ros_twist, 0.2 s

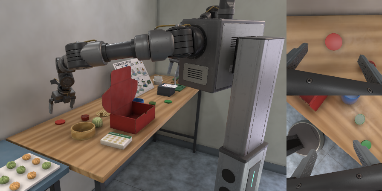R 453 -140 254, 9 25 -97, 97 -25 2, 80. L 677 502 98, 42 5 -91, 12 -99 0, 110. Base. Camera -480 882 549, 73 -61 -31, -64 -77 2

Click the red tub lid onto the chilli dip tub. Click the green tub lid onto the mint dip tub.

right_twist: {linear: {x: 0.100, y: -0.117, z: -0.168}, angular: {x: 0.15, y: -0.15, z: -1.29}}
right_gripper: {position: 0.080}
left_twist: {linear: {x: 0.000, y: 0.000, z: 0.000}, angular: {x: 0.00, y: 0.00, z: 0.00}}
left_gripper: {position: 0.110}
cmd_vel: {linear: {x: 0.000, y: 0.000}, angular: {z: 0.00}}
